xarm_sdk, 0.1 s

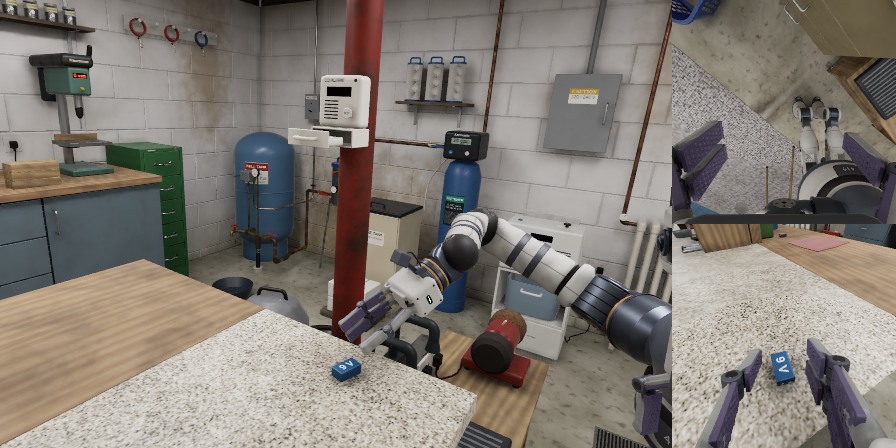R 585 -158 65, 82 24 -52, 26 -96 -4, 50. L 365 220 125, -12 0 -99, 0 -100 0, 120. Camera 756 445 432, -19 -94 -27, -98 18 4
right.set_servo_cartesian([585.2, -157.5, 65.5, -175.3, -58.3, 11.2])
right.set_gripper_position(353)
left.set_servo_cartesian([364.9, 220.2, 124.7, 179.8, 7.0, 0.1])
left.set_gripper_position(850)

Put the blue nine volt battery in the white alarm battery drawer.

right.set_servo_cartesian([581.8, -162.6, 61.5, -176.9, -65.1, 22.6])
left.set_servo_cartesian([364.9, 220.3, 124.7, 179.9, 7.0, 0.1])
